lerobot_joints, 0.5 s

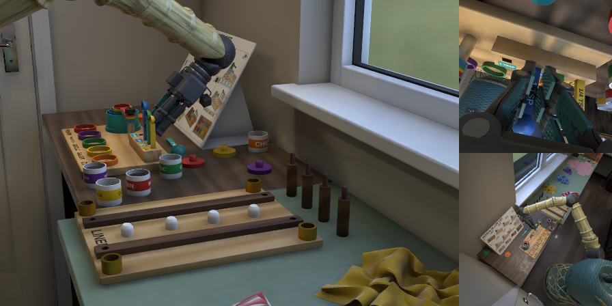R joints 123 35 34 84 -32 -100 -149, 696 -314 88, -69 11 -71, -16 -99 0, 12. Torso joints 504. Base. Camera 89 -1734 497, 47 83 -30, 87 -50 0
{"j1.pos": 122.7, "j2.pos": 35.2, "j3.pos": 34.1, "j4.pos": 83.8, "j5.pos": -31.7, "j6.pos": -99.6, "j7.pos": -148.5, "grip.pos": 11, "t1.pos": 503.8, "forward.pos": 0.0, "left.pos": 0.0, "turn_left.pos": 0.0}

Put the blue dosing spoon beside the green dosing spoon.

{"j1.pos": 122.2, "j2.pos": 35.2, "j3.pos": 34.0, "j4.pos": 83.9, "j5.pos": -31.9, "j6.pos": -98.9, "j7.pos": -148.6, "grip.pos": 7, "t1.pos": 503.8, "forward.pos": 0.0, "left.pos": 0.0, "turn_left.pos": 0.0}
